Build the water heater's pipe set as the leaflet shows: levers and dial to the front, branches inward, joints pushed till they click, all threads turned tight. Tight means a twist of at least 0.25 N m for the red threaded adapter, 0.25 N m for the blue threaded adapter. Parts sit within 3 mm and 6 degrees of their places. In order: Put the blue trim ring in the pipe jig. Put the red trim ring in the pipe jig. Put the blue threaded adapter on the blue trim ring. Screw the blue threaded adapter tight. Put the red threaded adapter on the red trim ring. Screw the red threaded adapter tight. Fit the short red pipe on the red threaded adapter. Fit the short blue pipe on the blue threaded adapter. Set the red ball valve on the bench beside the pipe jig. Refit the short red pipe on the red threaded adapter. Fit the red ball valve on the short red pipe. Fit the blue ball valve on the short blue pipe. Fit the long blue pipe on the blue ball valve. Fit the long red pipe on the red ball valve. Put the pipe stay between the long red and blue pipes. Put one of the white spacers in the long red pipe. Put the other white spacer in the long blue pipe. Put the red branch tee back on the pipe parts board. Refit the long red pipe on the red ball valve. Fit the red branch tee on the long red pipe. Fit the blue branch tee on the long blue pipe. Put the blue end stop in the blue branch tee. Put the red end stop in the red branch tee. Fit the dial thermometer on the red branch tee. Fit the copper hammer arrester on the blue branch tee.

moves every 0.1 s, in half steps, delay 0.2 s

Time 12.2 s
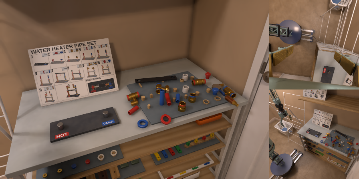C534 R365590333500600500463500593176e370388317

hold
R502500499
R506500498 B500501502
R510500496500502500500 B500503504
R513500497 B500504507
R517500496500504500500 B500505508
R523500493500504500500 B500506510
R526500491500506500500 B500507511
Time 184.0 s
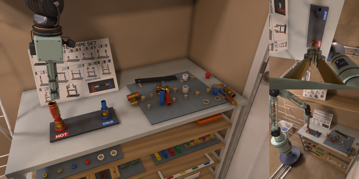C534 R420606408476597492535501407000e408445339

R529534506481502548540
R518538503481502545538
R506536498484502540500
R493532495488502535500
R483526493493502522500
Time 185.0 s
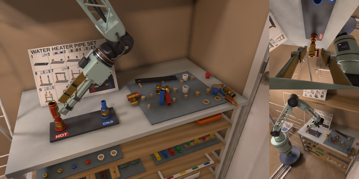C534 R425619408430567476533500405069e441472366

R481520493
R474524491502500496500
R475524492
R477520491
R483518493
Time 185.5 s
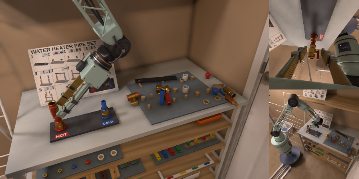C534 R420623406431568476533500405069e439472367

R486512493
R490510498
hold
R499500498
R499500498500500500472
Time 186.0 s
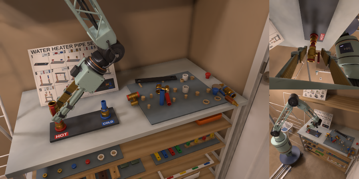C534 R416627405431568476533500405069e438472368

R500500500
hold
hold
hold
hold
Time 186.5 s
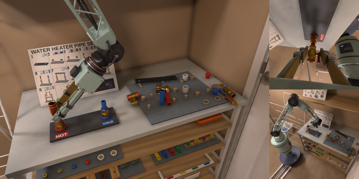C534 R416627405431568476533500405053e438472368

hold
hold
R500488500
R500476500
R500466500
R500464503
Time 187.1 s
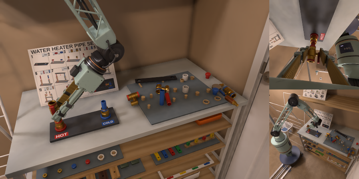C534 R416624405431569476532500405052e437471367

R499460508
R497458518500498503500
R492470536
R489484554
R487508574500498503500
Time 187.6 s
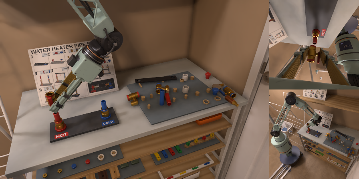C534 R416615409432569476533501406052e433467364

R485530584500498503500
R482554587
R484568577501500504500
R488580563
R492586546503502503500
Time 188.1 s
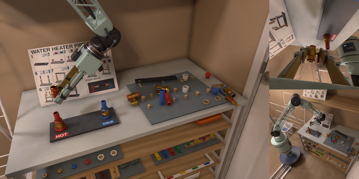C534 R412624430432567472537499407052e433481381

R495580528503502500500
R497568515
R498546504
R500532500
R502514499
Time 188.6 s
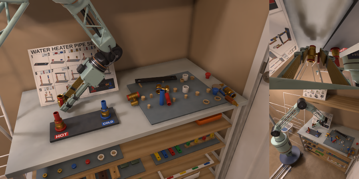C534 R411643437430566472537500407052e436496393

hold
hold
hold
R500504500
R500508500
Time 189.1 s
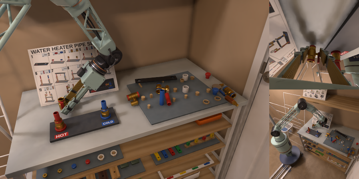C534 R411645437431567473536500407052e436496393

R501510502
R501506502
R500504500
hold
hold
